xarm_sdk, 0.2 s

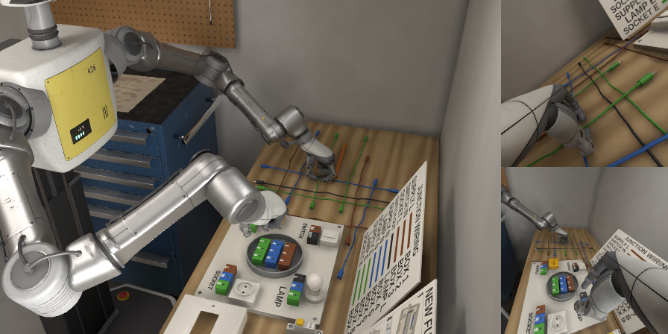R 614 -122 253, -30 19 -93, 53 85 0, 14, tips 15 30 134, 16 71 136, 7 47 80, -11 43 71. L 627 453 -9, 0 0 -100, -100 -3 0, 6, tips 17 -34 122, 19 -67 123, 7 -47 80, -11 -43 71. Base. Camera 912 -895 966, -30 77 -56, 94 35 -3
right.set_servo_cartesian([613.7, -121.9, 253.1, -179.9, -20.8, 147.8])
right.set_gripper_position(112)
right.move_thumb(15.1, 29.5, 134.5)
right.move_index(16.3, 71.3, 135.6)
right.move_middle(6.8, 47.4, 80.3)
right.move_ring(-11.0, 43.2, 71.3)
left.set_servo_cartesian([626.8, 452.6, -8.6, 180.0, -0.1, -88.5])
left.set_gripper_position(51)
left.move_thumb(17.0, -34.4, 122.4)
left.move_index(18.9, -66.8, 123.2)
left.move_middle(6.6, -46.7, 80.3)
left.move_ring(-11.1, -43.1, 70.9)
base.move(0.0, 0.0, 0.0)

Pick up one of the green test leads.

right.set_servo_cartesian([613.8, -121.9, 253.0, -179.9, -20.8, 147.8])
right.set_gripper_position(115)
right.move_thumb(15.1, 29.1, 134.5)
right.move_index(15.8, 71.7, 135.7)
right.move_middle(6.8, 46.9, 80.2)
right.move_ring(-11.0, 43.6, 71.3)
left.set_servo_cartesian([626.2, 452.9, -9.5, 180.0, -0.1, -88.5])
left.move_thumb(17.2, -34.1, 122.5)
left.move_index(18.7, -67.2, 123.5)
left.move_middle(6.3, -46.9, 80.4)
left.move_ring(-11.1, -43.5, 70.4)
